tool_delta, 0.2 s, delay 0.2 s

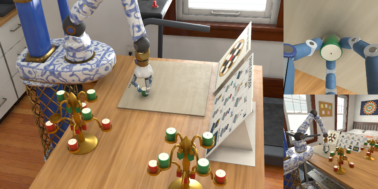R -50 1010 1452, -1 100 0, 99 0 -16, 33, tips 0 -24 147, 22 13 147, -21 12 147. Base. Camera 1050, -4 58 81, 100 6 0

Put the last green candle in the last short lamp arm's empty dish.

R498498491500500500484t500507497i490494496m508495497
